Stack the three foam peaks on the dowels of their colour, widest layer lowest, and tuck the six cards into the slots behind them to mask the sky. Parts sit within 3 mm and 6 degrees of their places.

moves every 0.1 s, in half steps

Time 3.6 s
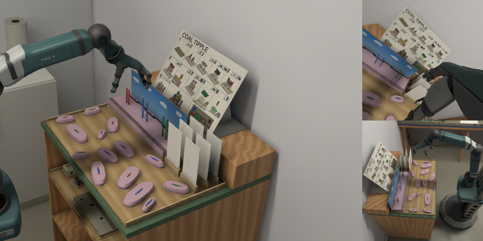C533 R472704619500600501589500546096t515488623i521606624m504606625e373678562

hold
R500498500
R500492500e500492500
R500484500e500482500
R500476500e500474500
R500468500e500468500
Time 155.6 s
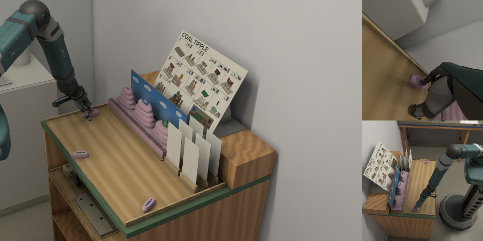C533 R424779690543590501487505599036t516512624i514583625m506544574e394649628

R500502462498502499500
R500494477501498496500
R501484498503490490500t499500500
R501490518510480477500
R498504529516474470500i499500499
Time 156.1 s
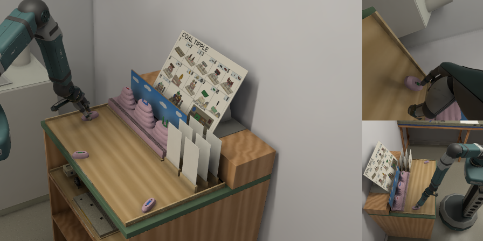C533 R424777689553584511478502598035t515512624i516581626m506544574e393647627

R495510529516476470500
R496508525515482474500
R497504513510490485500i500501500
hold
hold
hold
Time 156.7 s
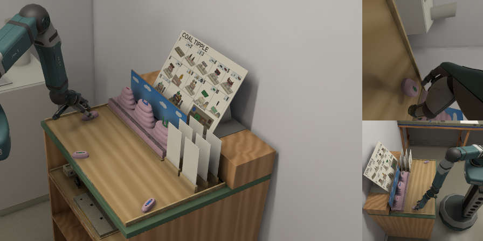C533 R424778694563574524467498594035t515512624i515581625m506544574e393653630

R499502512501498498500t500499500i500501500
R498504522
R498502516
R498500506
hold
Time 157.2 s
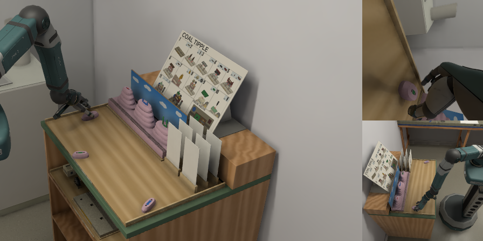C533 R423779697563573525466497594036t515512624i515582625m506544574e392655631

hold
R500516500t500505500i500495500
R500532500
R500530500i500495500
R500520500t500504500i500495500
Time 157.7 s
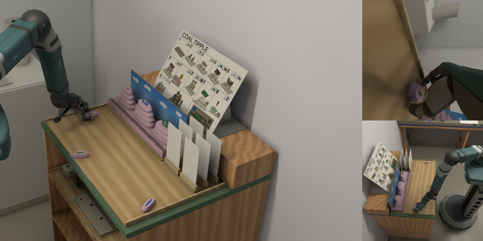C533 R423783697563573525466497594030t515516624i515578625m506544574e393659632

Rt500504500i500496500
Ri500495500
Rt501504500i500496500
Rt501504500i500496500
Rt501505500i500496500
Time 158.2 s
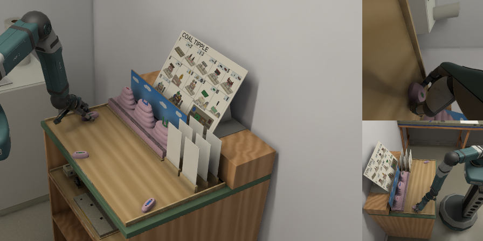C533 R423784697563573525466497594024t514519624i515571625m506544574e393660632

R499502502500502503500t501505500i500496500
R502500504495510516500t501502500i500499500
R503498505491522531500t502506499i500496499m500500499
R506496505491530541500t503510498i501492498m500500497
R506496502492536542500t504508499i501493499
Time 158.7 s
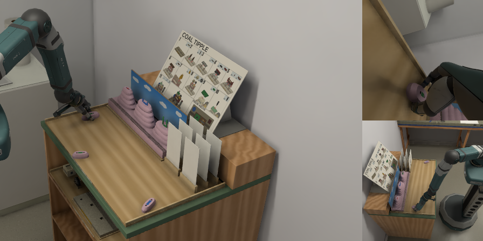C533 R424784697550585513480497598021t512521624i515570625m506544573e393657631

R506498502497540543500t504508499i501492498m500500497
R506498502499544543500t504504500i501495499m500500497
R506500499502544540500t505505500i500495499m500500497
R506500499504546537500t505506499i500495499m500500497
R504502498507546536500t505507499i500493499m500500497
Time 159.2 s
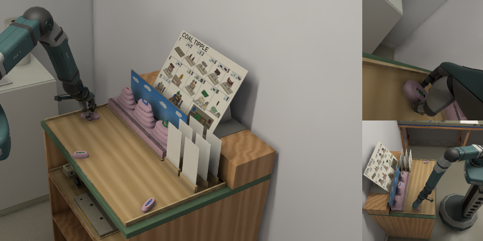C533 R424784697517599499521497598019t512522624i515569625m506544568e396655630

R505502497511548534500t505508499m500500497
R505502497515548532500i501491498m500500497
R504502495519548530500t504510499i502489498m500500497
R505502494519544528500m500501498
R505504494517536524500
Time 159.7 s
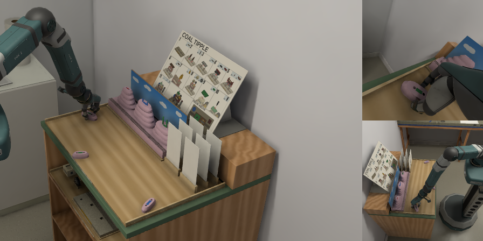C533 R424784696489599512561498579019t515523624i515569625m507544564e398655628

R502504497513522513500
hold
hold
R501478498t503512498i501487497m500500499
R508452493t503517496i502482495
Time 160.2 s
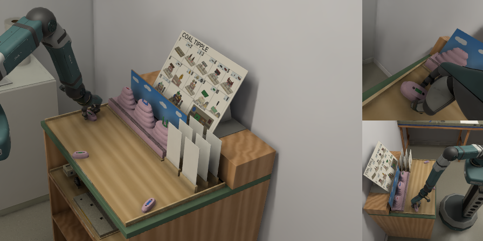C533 R425782696484597519569497572019t515523624i516568625m506545563e398654628

R537442476498504499500t501515497i502484496
R569450458497510498500t500509498i501490498
R592456445495512496500t500508498i501492498
R598460440494512495500
R599460438495514493500t500509498i501491498
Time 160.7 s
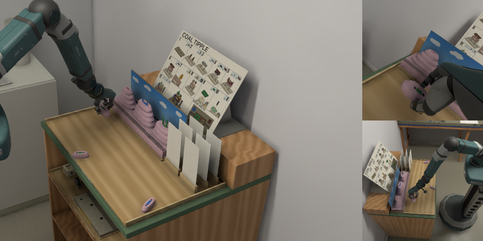C533 R443769685489598517575497566019t515522624i515568625m507545563e405643618

R601460437495514493500t500511498i501489497
R603460436494514495500t500509499i501491498
R603460436494512495500t500511498i501489497
R602462435494512495500t500513497i502488497
R602462435494512495500t500515496i502486496
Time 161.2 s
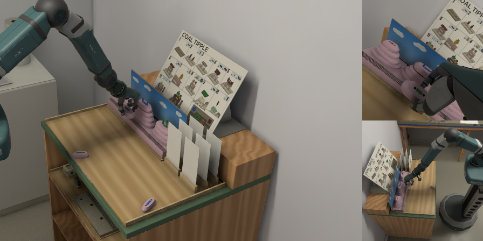C533 R469758668495599513582497557019t515522624i515568625m507545563e414636606

R603460436492512497500t500513497i502488497
R603460436494512495500t501515497i502486496
R602462438494510495500t501517497i502484496
R597468444495510496500t501515497i502486496
R580488469497506498500t501516496i502484495
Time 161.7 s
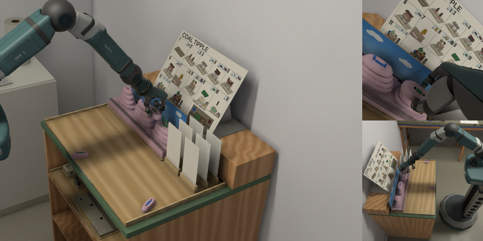C533 R496748652499600508588497548019t514523624i515568625m507545563e421635596

R559506493498502499500t501514497i502486496
R533510503t501513497i502488497
R512504501500500500500t500508499i501493499
R501500498
Ri501492498
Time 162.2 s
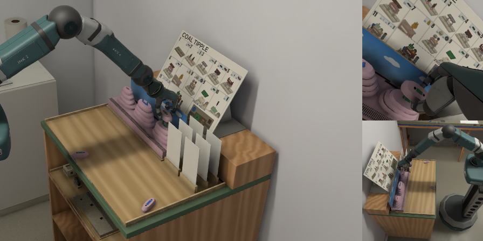C533 R504749652500600507588497547019t514522624i515568625m507545563e425640596

hold
hold
hold
R500502500496494499500
R502504501491490498500
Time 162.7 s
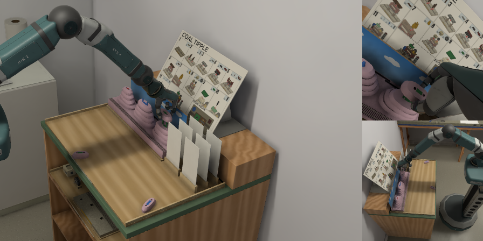C533 R504749652500600506588497548020t514522625i515568625m507545563e425640596

R502504501
R500504500497498500500
R500508500
R500510500
R500512500
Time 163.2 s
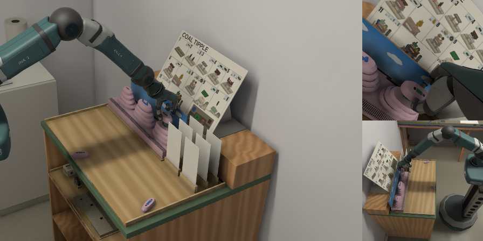C533 R505751652500600502586499552020t514522625i515568625m507545563e426642596

R500514500
R500512500t501510498i502491498
Rt501512498i502490498
R500504500500498500500t501514497i502488497
Rt501515496i501486496
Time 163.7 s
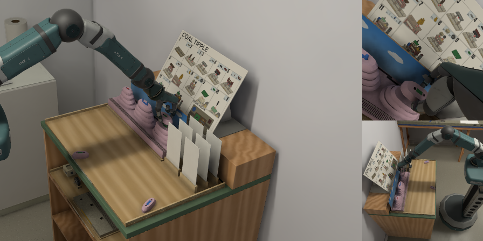C533 R505753652500600502586499552019t514522625i516568625m507545563e426643597

Rt502517496i502485496
R500504500500500500500t502517496i502484496
R500516500
R500530500
R500534500
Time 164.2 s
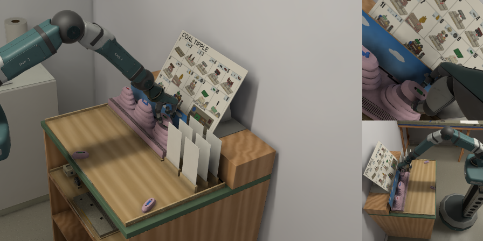C533 R505756652500600502585499552019t514522624i516567625m507545563e427645597

R500530500498498499500
R500522500
R500518500
R500512500
hold
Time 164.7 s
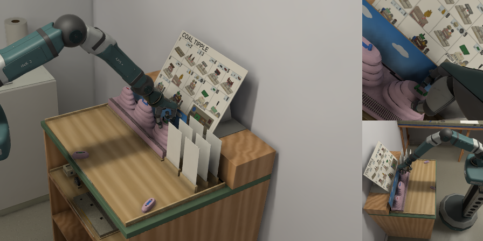C533 R505760652501600502585498553019t514522624i516567625m507545563e428648598

hold
R500502500t501509498i501492498
R500492500t500501500i500500501
R498466499t500498500i500502500
R491438495500498500500t500496500i500504500
R455444483492488497500t500493500i500508499m500499503
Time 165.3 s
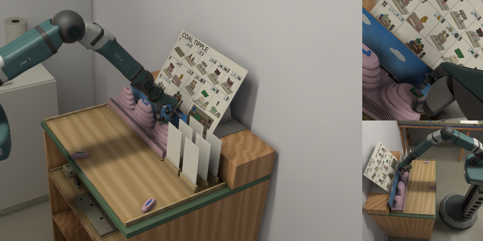C533 R504753651501600501585499553021t514521624i516569626m507545563e426642596

R419472470486476492500t501495500m500499506
R393502462484468488500t501498500m500500507
R379524456482462484500i499502500m500500506
R373534454482460481500m500500506
R371538454482458481500
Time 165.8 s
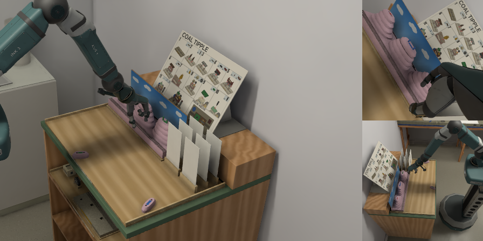C533 R477754640516598490565497576029t515517624i515577625m507544571e415627594

R368542457483456476500
R368544460484454475500
R370548464485452470500
R369554469489448466500m500500501
R373560474492448461500
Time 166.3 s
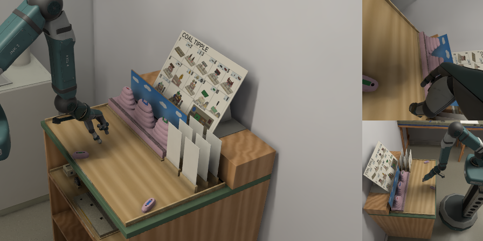C533 R443766630546588490525497597029t515517624i515577625m507544574e411630603

R385560481495450461500
R417556489498462470500
R451550494501478483500
R477530497502490491500
R493510499
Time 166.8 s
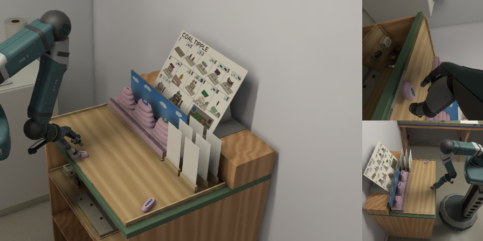C533 R425778627567574505495497600029t515517624i515577625m507544574e412654619

hold
hold
R502518501t500505500i500495500
R502534501499502502500
R502532501t500505500
